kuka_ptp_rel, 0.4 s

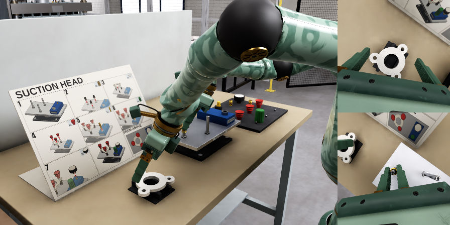R joints 73 -14 -69 64 71 -92 -125, 532 185 109, 33 31 -89, 68 -73 -1, 15. L joints -51 122 27 108 -128 48 64, 515 402 73, 41 11 -91, 26 -97 0, 110. Torso joints 312. Base. Camera 75 951 482, 52 -78 -35, -83 -56 0

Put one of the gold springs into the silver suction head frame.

R: PTP_REL {A1 -0.93, A2 -0.19, A3 -0.64, A4 -1.22, A5 -1.24, A6 1.88, A7 -1.12}
R: GRIP(36.4)
